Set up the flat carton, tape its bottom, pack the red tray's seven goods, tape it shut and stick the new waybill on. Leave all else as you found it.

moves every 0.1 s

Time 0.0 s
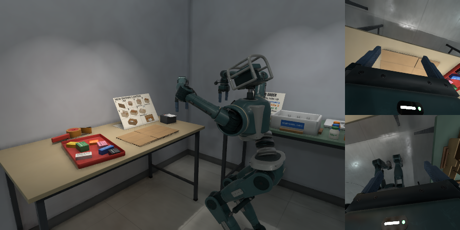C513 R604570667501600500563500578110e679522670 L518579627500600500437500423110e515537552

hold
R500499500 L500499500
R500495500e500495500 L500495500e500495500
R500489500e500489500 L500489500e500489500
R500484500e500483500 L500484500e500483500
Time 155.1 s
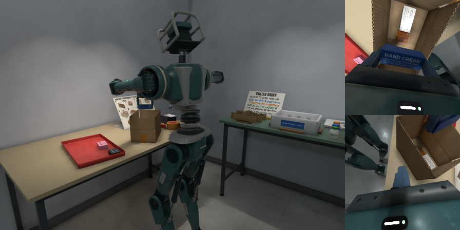C513 R494579644457574449412478542000e590521664 L449577634500600500599500490094e414529567

hold
hold
L499510499
L499523499
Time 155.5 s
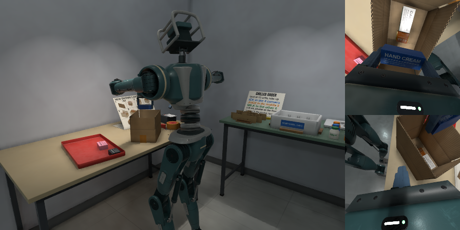C513 R494579644457574449412478542000e590521664 L449578634500600500599500490094e414530567

L499542500
L499556500
L500563499
L500562499
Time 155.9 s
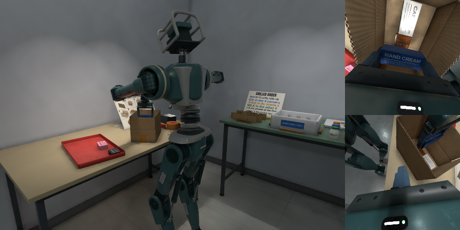C513 R494579644457574449412478542000e591521664 L448600634500600499599500490094e416540566

L500553500
L500541500
L500527500
L500515500501500500515
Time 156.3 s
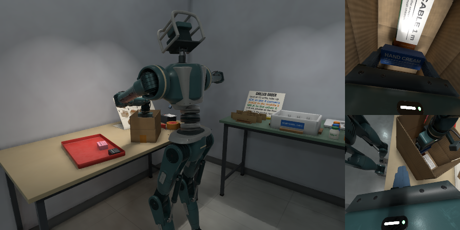C513 R494579644457574449412478542000e591521664 L448618634500600500599500490094e420549565

L500506500
L500502499500500500500
hold
L500500500
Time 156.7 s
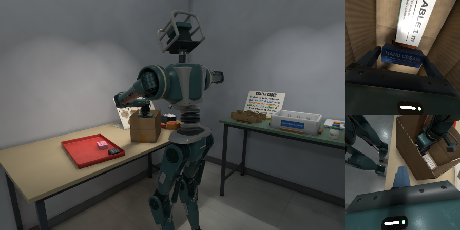C513 R494579644457574449412478542000e590521664 L448620634500600500599500490109e420550565

hold
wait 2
L500492500
L500481500
L500465500
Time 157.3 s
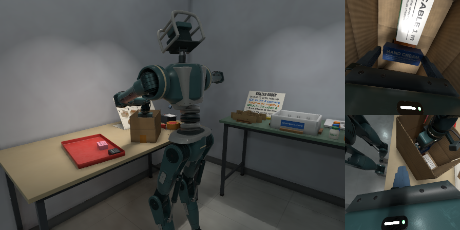C513 R494579644457574449412478542000e590521664 L448616634500600500599500490109e419548565

L500451500
L500441501
L499439500500499500500
L492442498501494500500
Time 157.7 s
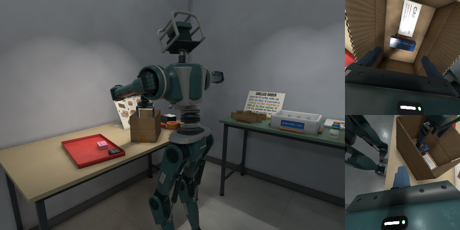C513 R494579644457574449412478542000e590521664 L448593634500600501600500490109e415537566

L481450495503488500496
L464464490505477501500
L451477486508468501500e475496465
L445489481509463502500
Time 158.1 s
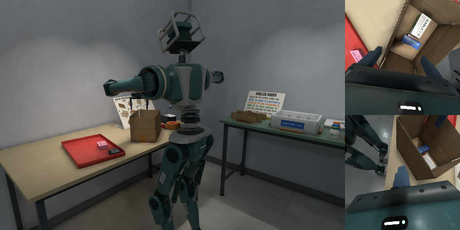C513 R494579644456574449412478542000e590521664 L434576630498600508598501522105e406530557

L445497478509461502500
L447506476509460502500
L451515474508460502500
L454525469505460501500
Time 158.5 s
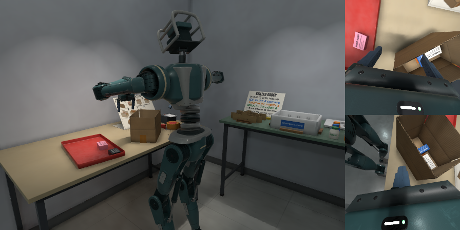C513 R494579644456574449412478542000e591521664 L412578621488598517569496572105e398533539

L458532466503461499500
L463538463501462497500
L466540460500463495500
L470540457499464492500
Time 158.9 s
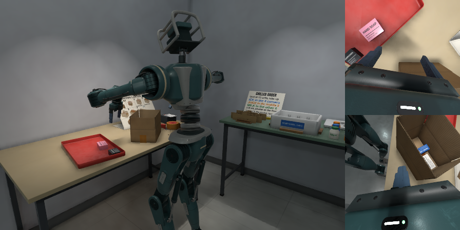C513 R494579644457574449412478542000e591521664 L395594605484598511519493598105e397541524

L472538455498464490500
L473535453498463490500
L475531454498465491500
L481522463498473493500
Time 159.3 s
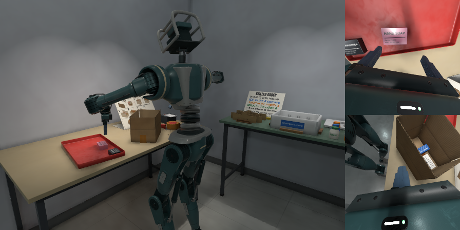C513 R494579644457574449412478542000e591521664 L383609586495600502466496594105e398546511

L488514475498482495500
L494506488499491497500
L498502496500497499500
L500500500
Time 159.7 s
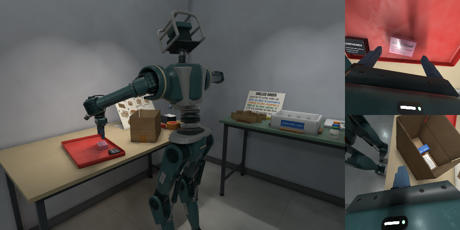C513 R494579644457574449412478542000e591521664 L379612580500600500450500586105e398547507

hold
hold
hold
L500510500
L500522500
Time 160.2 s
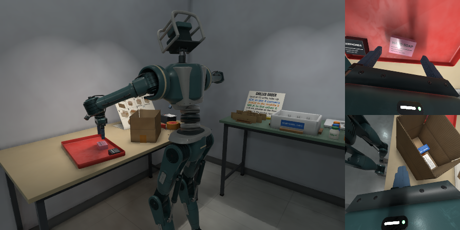C513 R494579644457574449412478542000e590521664 L379614580500600500450500587105e399547507

L500536500
L499541500
L500535500
L500522500
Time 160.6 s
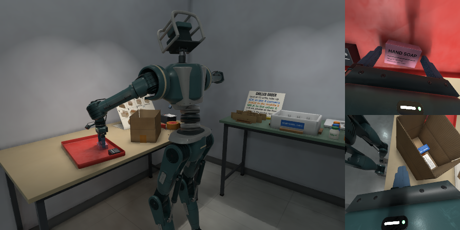C513 R494579644457574449412478542000e590521664 L379629580501600500450500587105e401553510

L500510500
hold
hold
hold
L500500500500499500469
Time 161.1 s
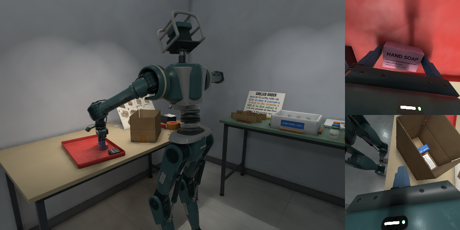C513 R494579644457574449412478542000e590521664 L379631580500600500450500587105e402554511

hold
hold
hold
hold
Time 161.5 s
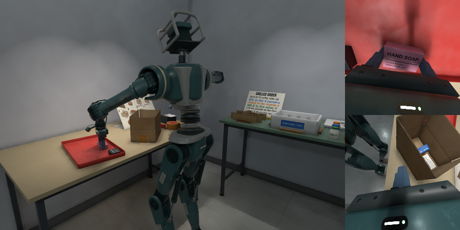C513 R494579644457574449412478542000e590521664 L379631580500600500449500586085e402554511

hold
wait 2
L500496500
L500488500
L502476502500503500500
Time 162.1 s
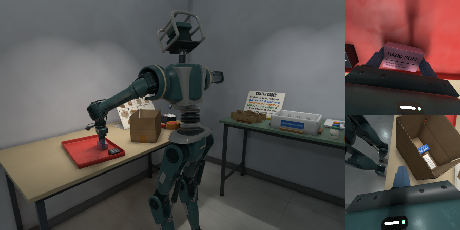C513 R494579644457574449412478542000e590521664 L380628580500600500450500586084e401554510

L506463506500508500500
L512454514500517500500
L520451521500528499500
L526451526500535498500
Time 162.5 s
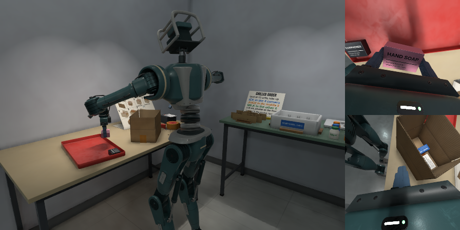C513 R494579644457574449412478542000e590521664 L386609586501600500479500598084e398547511

L527450527501537498500e492480519
L527450527502537499500
L528450528502537499500
L532454528502537499500
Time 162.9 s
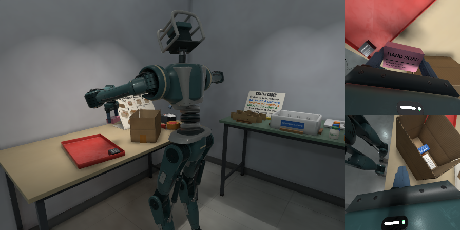C513 R494579644457574449412478542000e590521664 L398588598502600502533497594084e396539520

L536459527501538499500
L541468526501539500500
L546477525500539500500
L550487523500539501500
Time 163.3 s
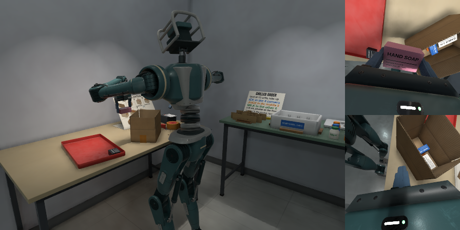C513 R494579644457574449412478542000e590521664 L417575608503600501580497560084e397534533

L552495522500539501500
L553500522500539501500
L554502522500539502500
L547504518500533502500
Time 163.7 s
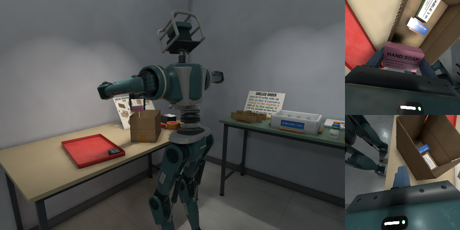C513 R494579644457574449412478542000e590521664 L440576616500600500600500507084e402533549

L534503513500524501500
L519502507501513500500
L507501503501505499500
hold
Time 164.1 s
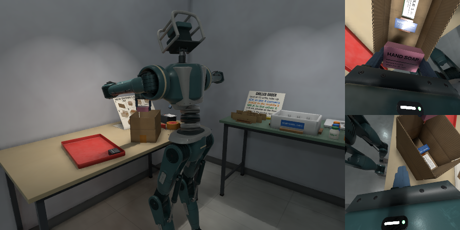C513 R494579644457574449412478542000e590521664 L447577619500600500599500490084e406533556

hold
hold
L500509500
L500522500
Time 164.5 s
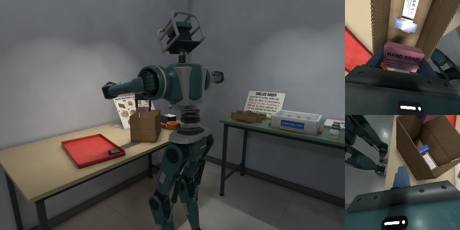C513 R494579644457574449412478542000e590521664 L447579619500600500599500490084e406534556

L500540500
L500552500
L500560499
L500561500
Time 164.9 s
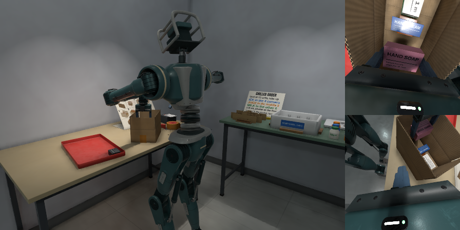C513 R494579644457574449412478542000e591521664 L447602619500600500600500490084e408543554

L500561500500500501500
L500558500
L500550499
L500538499
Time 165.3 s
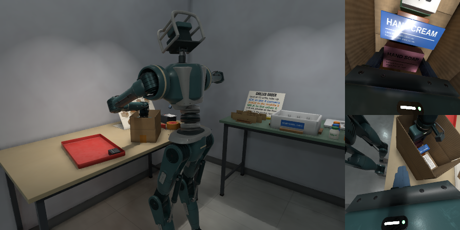C513 R494579644457574449412478542000e591521664 L447625619500600500600500490084e413554553

L500524500
L500514500500501500515
L501506500
hold
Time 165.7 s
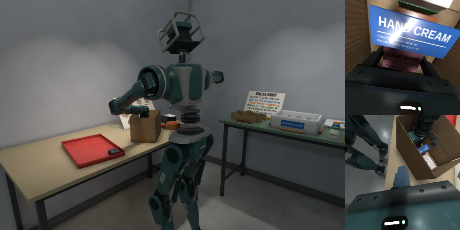C513 R494579644457574449412478542000e590521664 L447631619500600500599500489099e415557553

L500500500
hold
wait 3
L500492500
L500481500
